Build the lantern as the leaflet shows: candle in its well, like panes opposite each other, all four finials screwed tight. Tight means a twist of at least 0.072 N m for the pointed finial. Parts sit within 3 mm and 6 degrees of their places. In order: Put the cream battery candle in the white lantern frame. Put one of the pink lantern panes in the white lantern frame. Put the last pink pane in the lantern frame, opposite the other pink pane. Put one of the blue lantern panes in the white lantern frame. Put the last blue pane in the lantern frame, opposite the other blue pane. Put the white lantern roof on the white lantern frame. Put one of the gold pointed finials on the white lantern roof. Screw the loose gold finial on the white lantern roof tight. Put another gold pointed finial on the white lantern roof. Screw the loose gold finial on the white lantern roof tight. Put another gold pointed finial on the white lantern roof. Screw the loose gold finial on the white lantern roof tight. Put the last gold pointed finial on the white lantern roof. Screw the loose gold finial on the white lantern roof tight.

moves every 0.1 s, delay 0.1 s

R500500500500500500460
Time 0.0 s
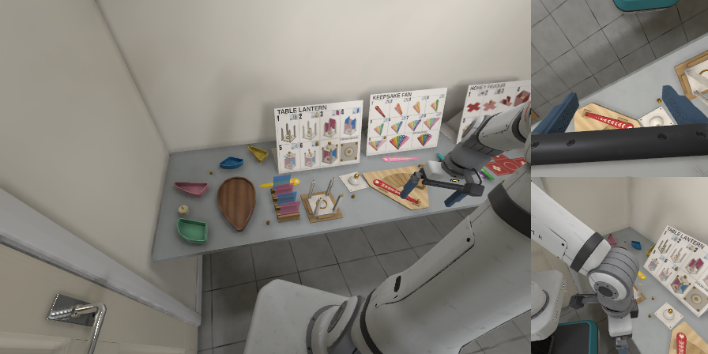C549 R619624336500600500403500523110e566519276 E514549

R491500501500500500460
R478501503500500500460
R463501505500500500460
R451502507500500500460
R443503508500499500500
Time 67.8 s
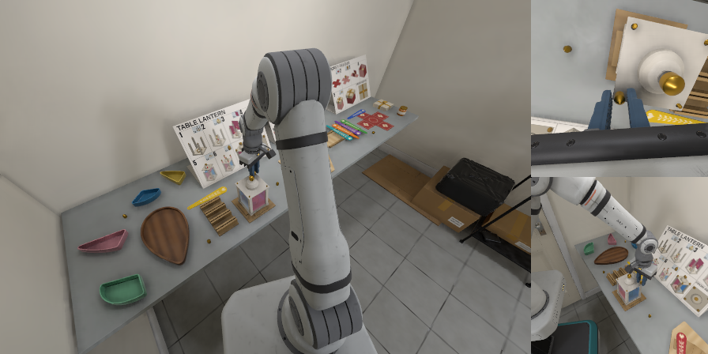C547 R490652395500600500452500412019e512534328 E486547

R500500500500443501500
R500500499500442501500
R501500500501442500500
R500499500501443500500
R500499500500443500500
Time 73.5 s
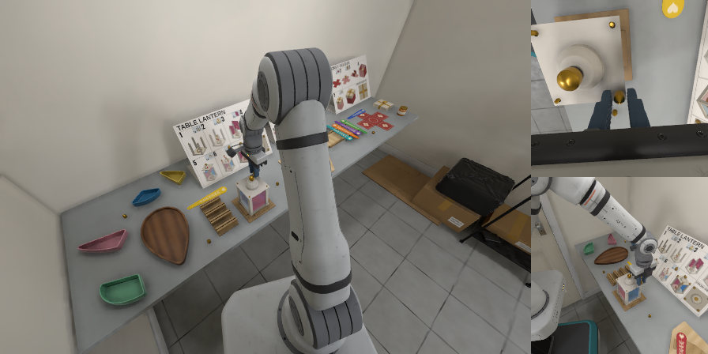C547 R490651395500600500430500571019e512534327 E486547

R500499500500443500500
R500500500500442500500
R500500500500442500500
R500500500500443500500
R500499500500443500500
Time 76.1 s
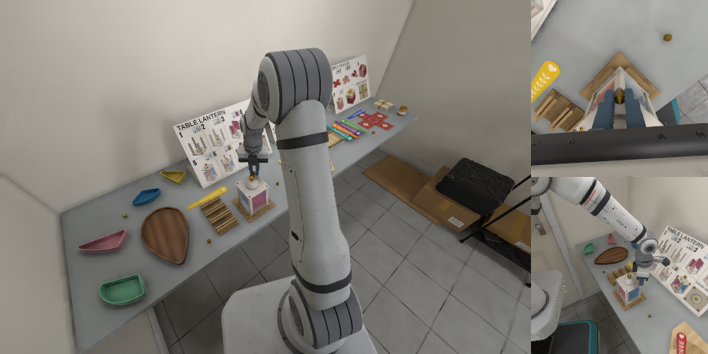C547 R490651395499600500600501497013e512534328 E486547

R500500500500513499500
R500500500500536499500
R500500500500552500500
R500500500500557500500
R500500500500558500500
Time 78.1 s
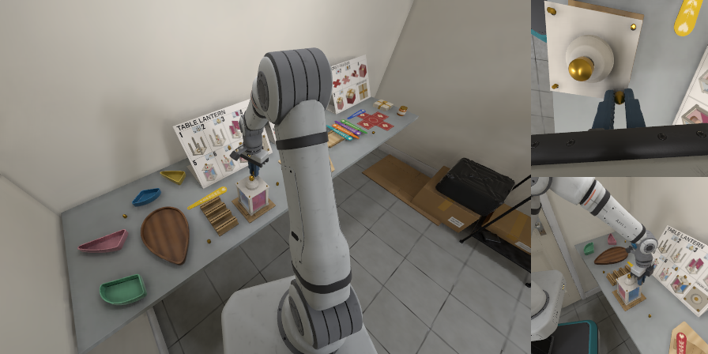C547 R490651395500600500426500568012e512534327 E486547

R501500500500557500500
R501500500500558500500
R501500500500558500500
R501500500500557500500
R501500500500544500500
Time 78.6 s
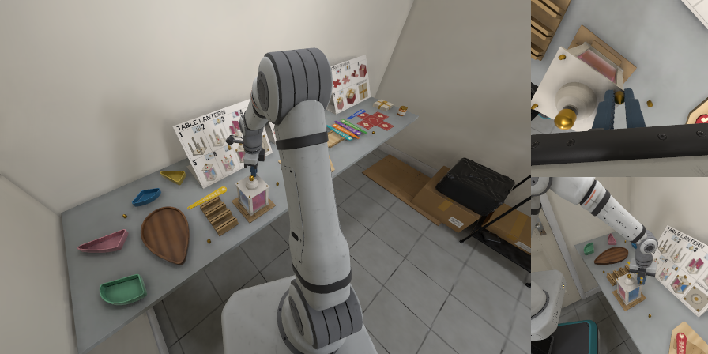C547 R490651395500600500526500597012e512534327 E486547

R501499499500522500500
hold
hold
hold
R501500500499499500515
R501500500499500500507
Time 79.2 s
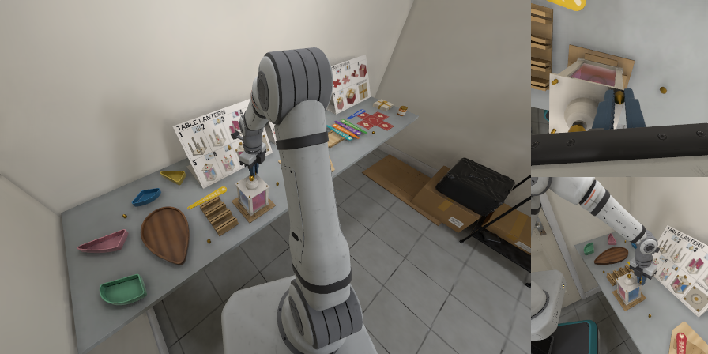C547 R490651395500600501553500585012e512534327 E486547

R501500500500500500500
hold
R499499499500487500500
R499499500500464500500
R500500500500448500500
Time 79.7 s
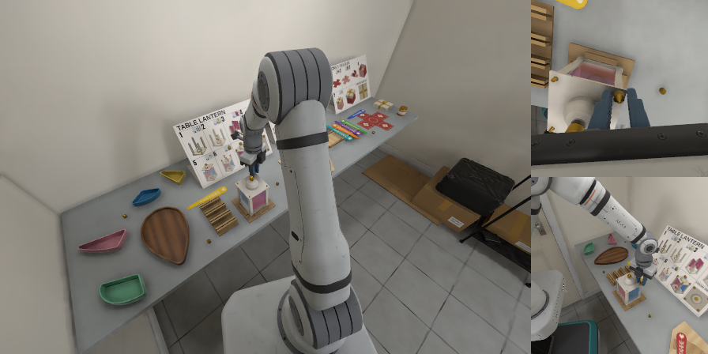C547 R490651395500600500546500589019e512534327 E486547

R501500500500443500500
R500500500500442500500
R500499500500442500500
R500499499500443500500
R500500500500443500500
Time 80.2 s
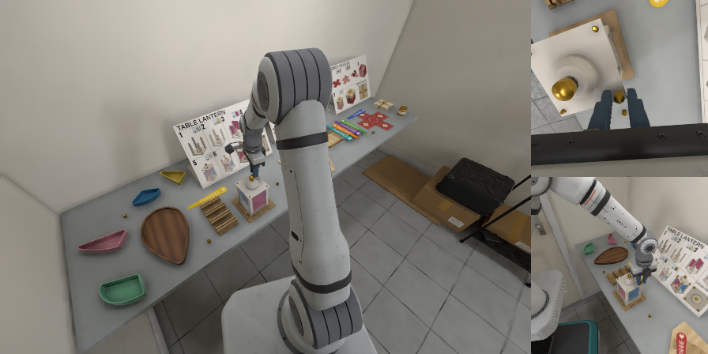C547 R490651395500600500446500584019e512534327 E486547

R500500500500442500500
R500500500500442500500
R500499499500443500500
R500499500500443500500
R500500500500443500500
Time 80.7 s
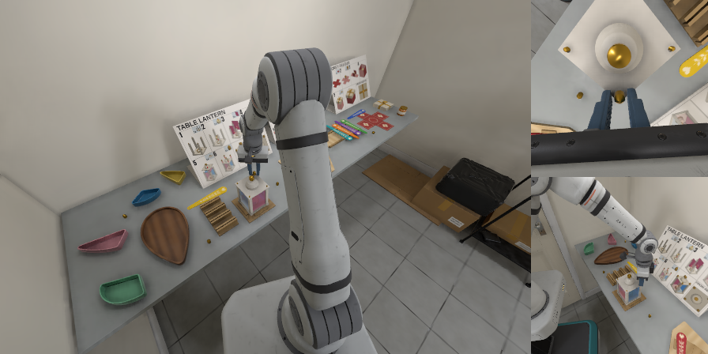C547 R490651395500600500400500492019e512534327 E486547

R500500500500443500500
R500500500500442500500
R500500500500442500500
R500500500500443500500
R500500500500443500500
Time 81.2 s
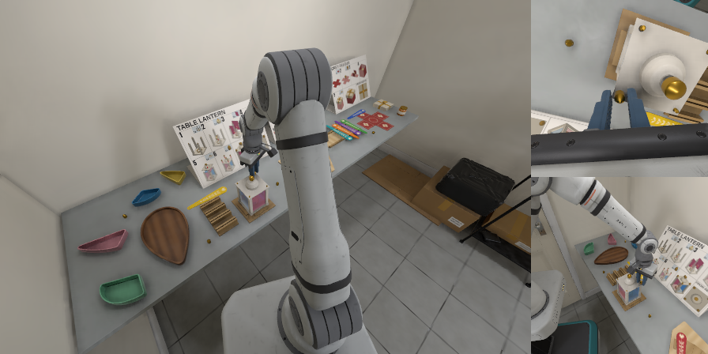C547 R490651395500600500461500408019e512534327 E486547

R500500499500442500500
R500499499500442500500
R500499500500443500500
R500500500500443501500
R500500500500442501500
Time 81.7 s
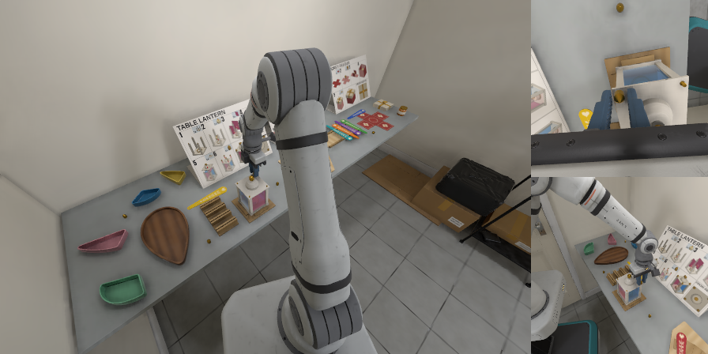C547 R490651395500600500564500423019e512534327 E486547

R501500500501442500500
R500500500501456500500
R500500500500479500500
hold
hold
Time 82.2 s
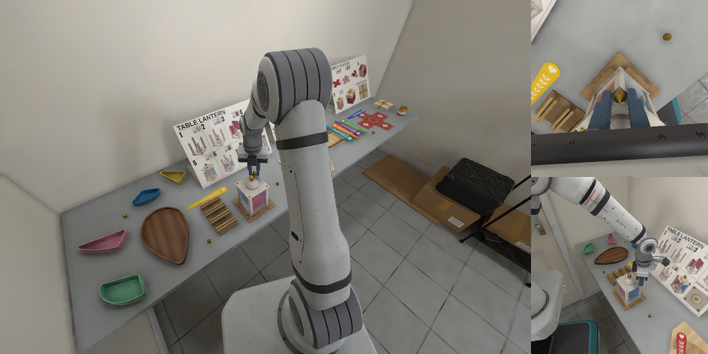C547 R490651395500600500600500496019e512534327 E486547

hold
R500499500500500500480
hold
hold
hold
hold
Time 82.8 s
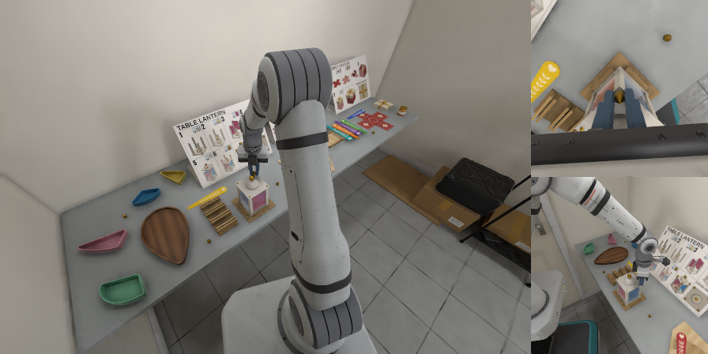C547 R490651395500600500600500497013e512534327 E486547

hold
R500500499500513500500
R500500499500536500500
R500500499500552500500
R500500500500557500500
R500500500500558500500
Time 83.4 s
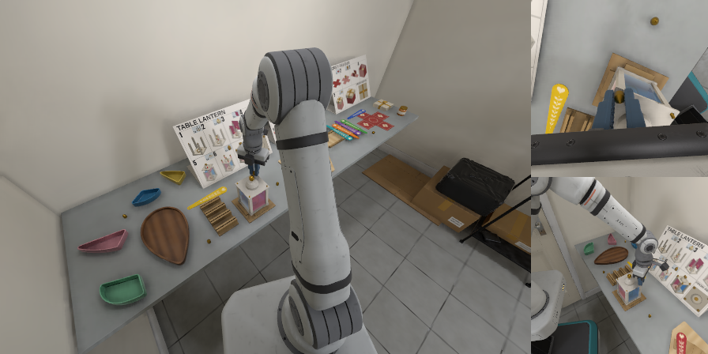C547 R490651395500600500588500452013e512534327 E486547

R500500500500558500500
R500500500500557500500
R500500500500557500500
R500500500500558500500
R500500500500558500500
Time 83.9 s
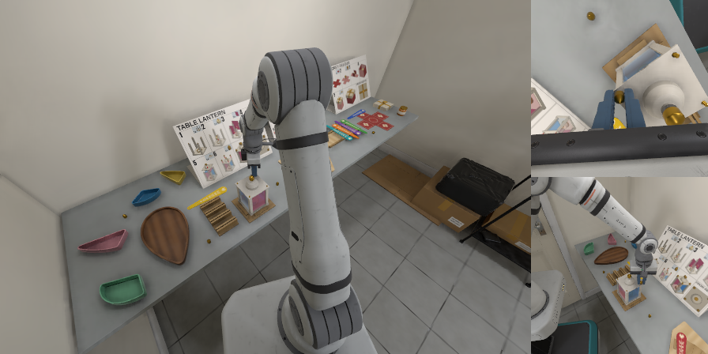C547 R490651395500600500498500400013e512534327 E486547

R500500500500557500500
R500500500500557500500
R500500500500558500500
R500500500500558500500
R500500500500557500500
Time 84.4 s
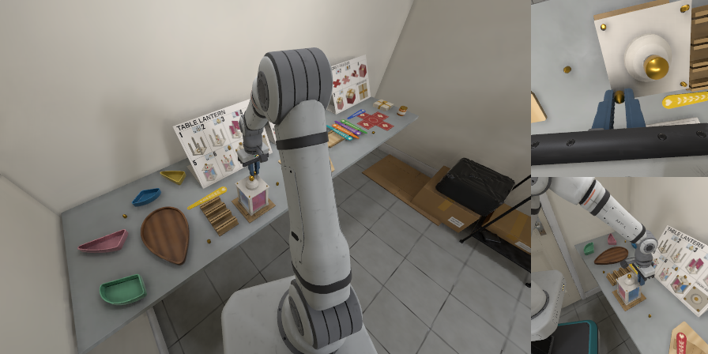C547 R490651395500600500410500456013e512534327 E486547

R500500500500557500500
R500500500500557500500
R500500500500558500500
R500500500500558500500
R500500500500557500500
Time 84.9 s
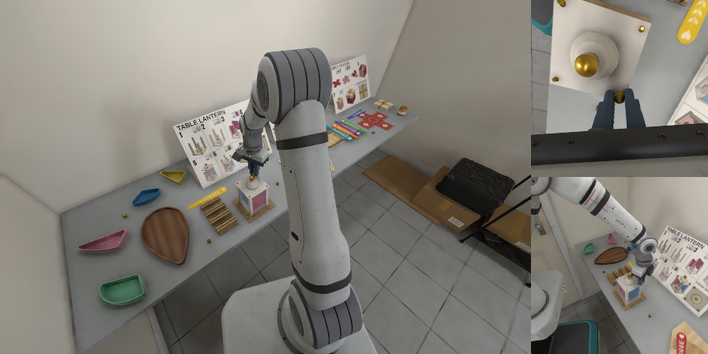C547 R490651395500600500419500559013e512534327 E486547

R501500500500557500500
R501500500500558500500
R501500500500558500500
R501499500500557500500
R500499500500544500500
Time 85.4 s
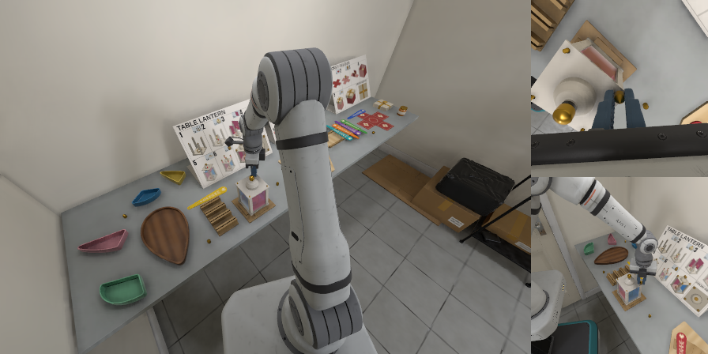C547 R490651395500600500515500599013e512534327 E486547

R500499500500522500500
hold
hold
hold
hold
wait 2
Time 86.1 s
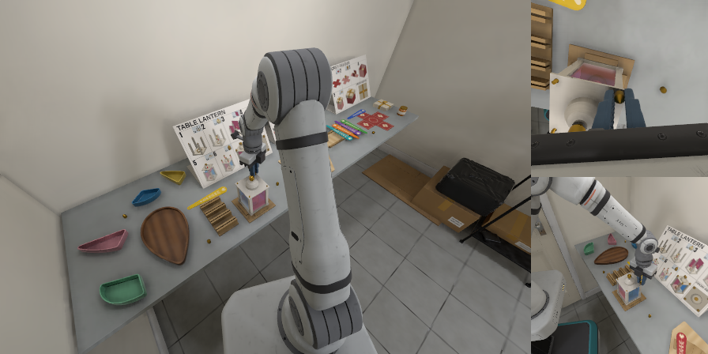C547 R490651395500600500553500585013e512534327 E486547

R501498500
hold
hold
R500498500500500500515
R500499500500500500507
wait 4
R500500499500487500500
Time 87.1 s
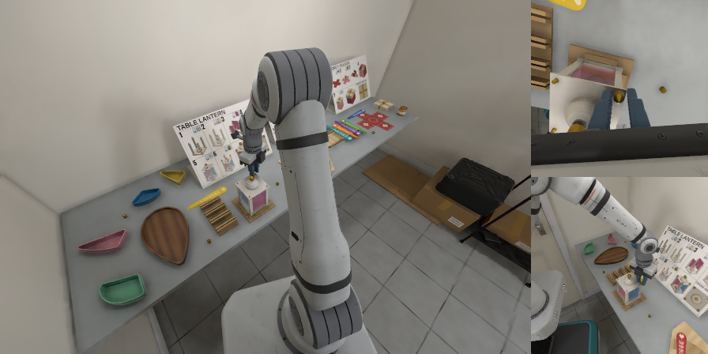C547 R490651395500600500553500585020e512534327 E486547

R500500499500464500500
R500499500500449500500
R500500500500444500500
R500500500500443500500
R500500499500443500500
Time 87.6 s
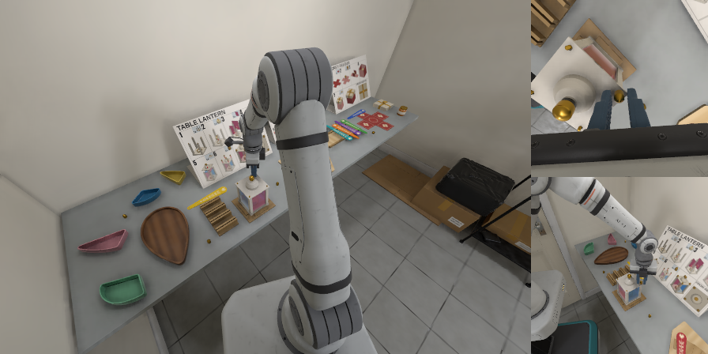C547 R490651395500600500488500599020e512533327 E486547

R500500500500443500500
R500500500500443500500
R501500500500444500500
R501499500500444500500
R500499500500443500500
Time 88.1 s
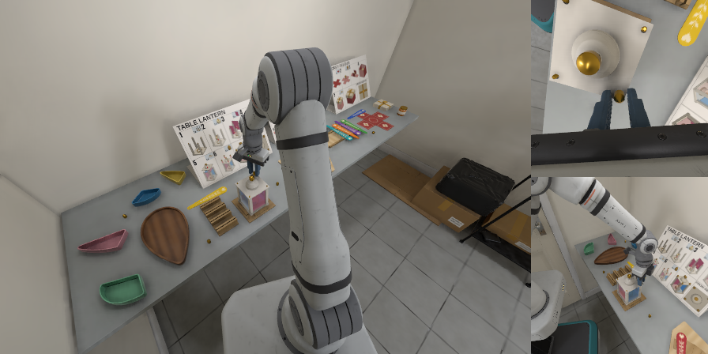C547 R490651395500600500407500537020e512533327 E486547

R500500500500443500500
R500500500500443500500
R500500500500443500500
R500500499500444500500
R500500499500444500500
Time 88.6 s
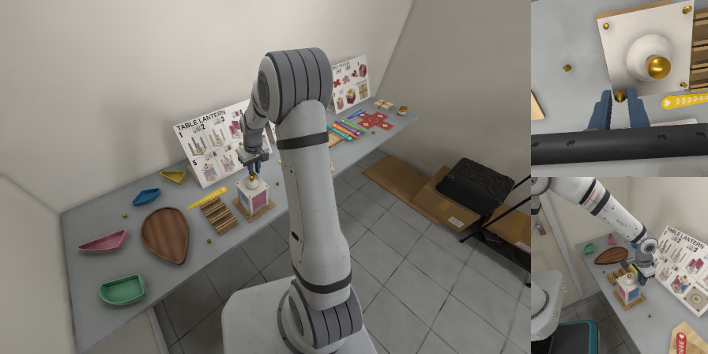C547 R490651395500600500424500435020e512534327 E486547

R500499500500443500500
R500499500501443500500
R500500500501443500500
R500500500500443500500
R500500500500444500500
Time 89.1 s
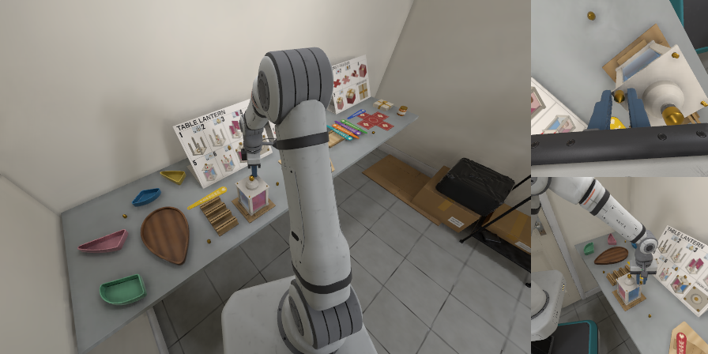C547 R490651395500600500520500402020e512533327 E486547

R500500500500444500500
R500499500500443500500
R500500500500443500500
R500500500500456500500
R500500499500479500500
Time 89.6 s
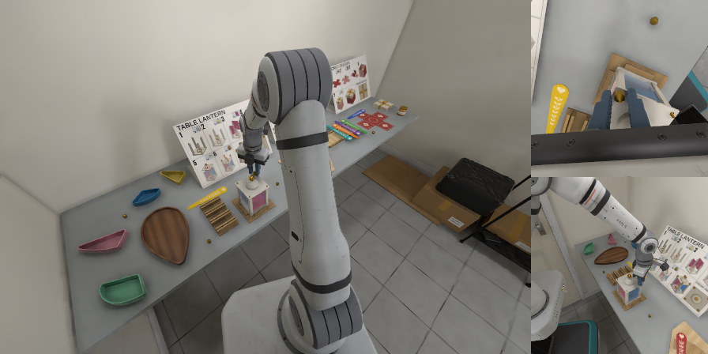C547 R490651395500600500596500471020e512534327 E486547

hold
hold
hold
R500499500500500500480
hold
hold
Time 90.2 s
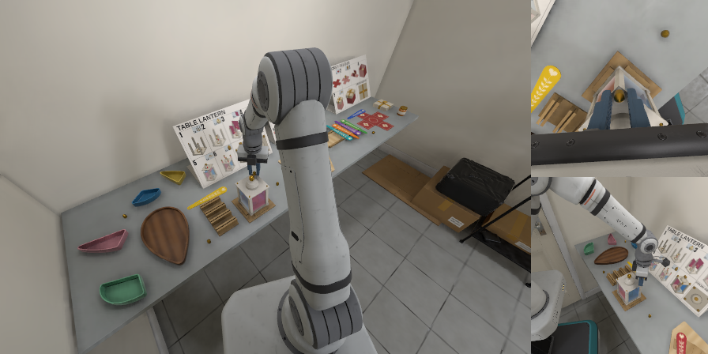C547 R490651395500600500599500490019e512534327 E486547

hold
hold
hold
R500500500500513500500
R500500500500536500500
R500500500500551500500
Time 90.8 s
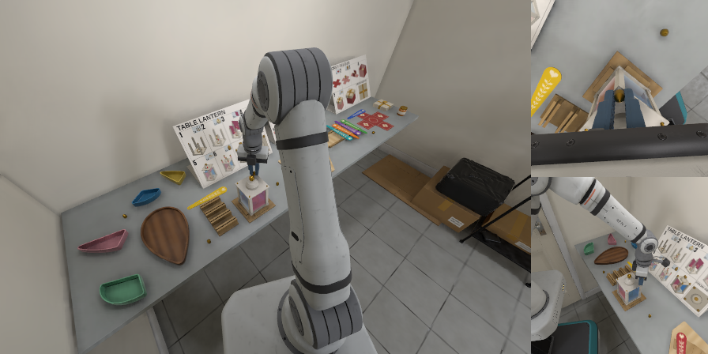C547 R490651395500600500598500482012e512534327 E486547

R500500500500556500500
R500500500500556500500
R501500500500556500500
R501500500500557500500
R501500500500557500500
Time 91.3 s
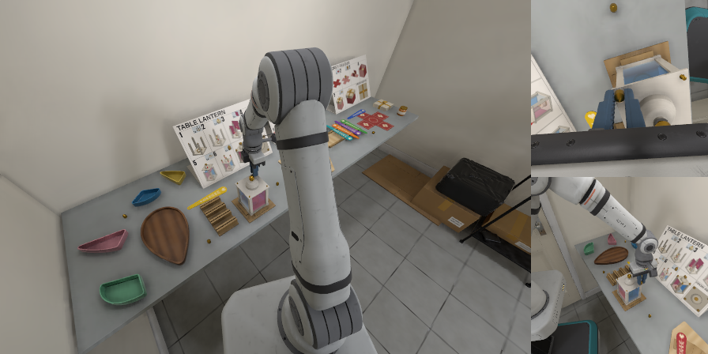C547 R490651395500600500536500407012e512533327 E486547

R501500500500556500500
R501500500500556500500
R501500500500556500500
R501500500500556500500
R501500500499557500500
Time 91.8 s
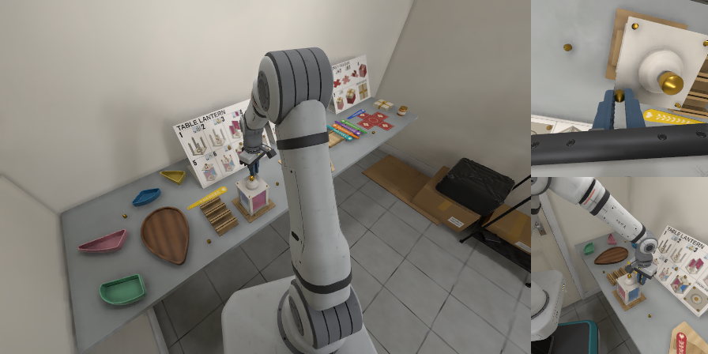C547 R490651395499600500435500424012e512533327 E486547

R500500500499557500500
R500500500500556500500
R500500500500556500500
R500500500500557500500
R500500500500557500500
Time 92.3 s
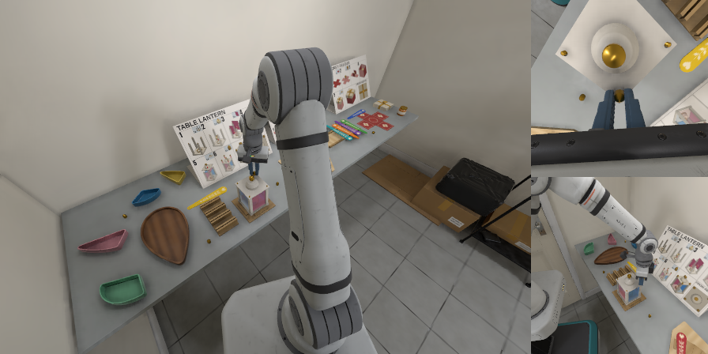C547 R490651395500600500402500520012e512533327 E486547

R500500500500556500500
R500500500499556500500
R500500500499556500500
R500500500500557500500
R500500500500551500500
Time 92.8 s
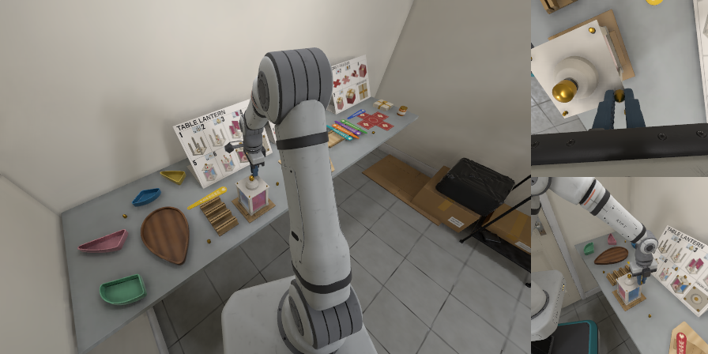C547 R490651395500600500471500596012e512534327 E486547

R500500500500541500500
R500500500500528500500
hold
R500500500500503500500
hold
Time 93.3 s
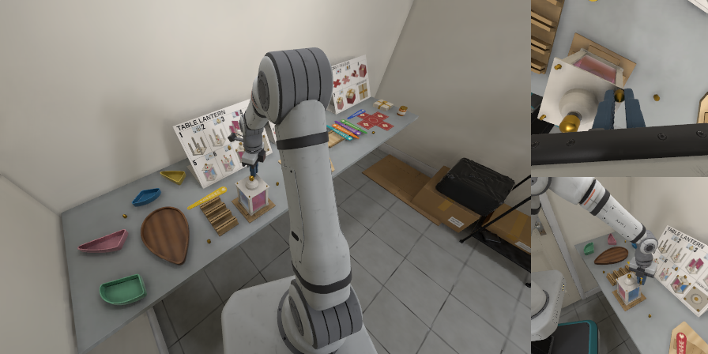C547 R490651395500600500533500594012e512533327 E486547

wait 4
R500501500
hold
hold
R500501500500501500500
R500501500500502500500
R500501500500508500500
R500501500500515500500
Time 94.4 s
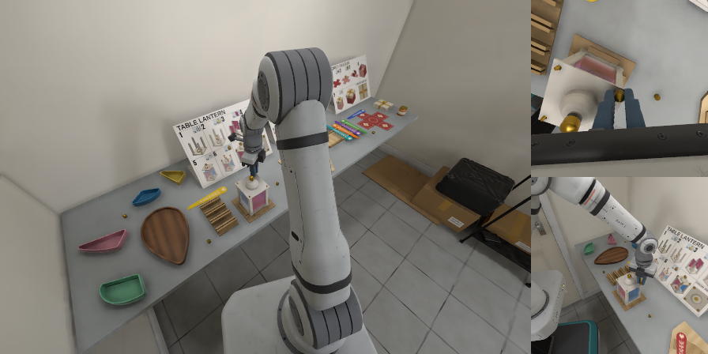C547 R490651395500600500536500593012e512534327 E486547

R500501500500518500500
R500501500500518500500
R500501500500512500500
hold
hold
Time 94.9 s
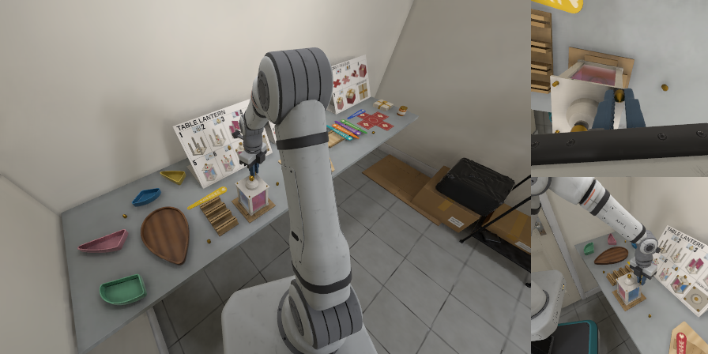C547 R490651395500600500558500581012e512534327 E486547

R500501500500501500514
hold
hold
hold
hold
hold
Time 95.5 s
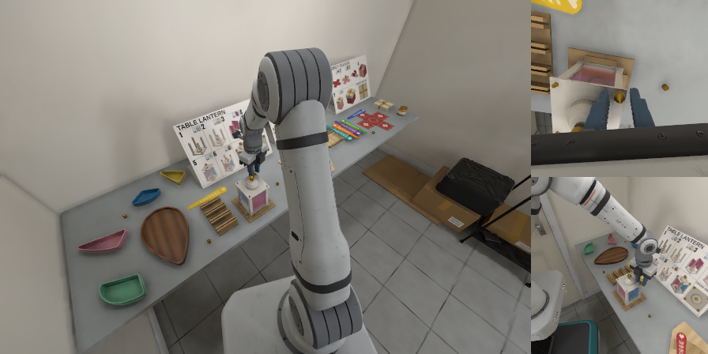C547 R490651395500600500559500581026e512534327 E486547

R500497500
R500487500500498500500
R500476500500494500500
R500472500500479500500
R500473500500463500500
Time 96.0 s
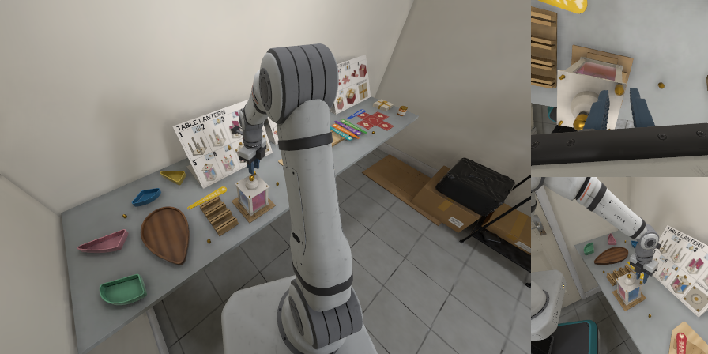C547 R490644395500600500552500585026e513532325 E486547

R501476500500456500500
R504478502500455500500
R511485505500456500500
R517493509500457500500
R521498511500458500500
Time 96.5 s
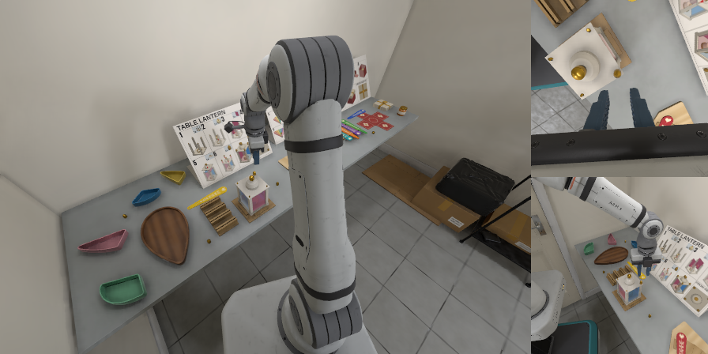C547 R493633397500600500473499596026e515528320 E486547

R523500512500459500500
R524500512500459499500
R523500512500459499500
R523500512500459500500
R523501512500459500500
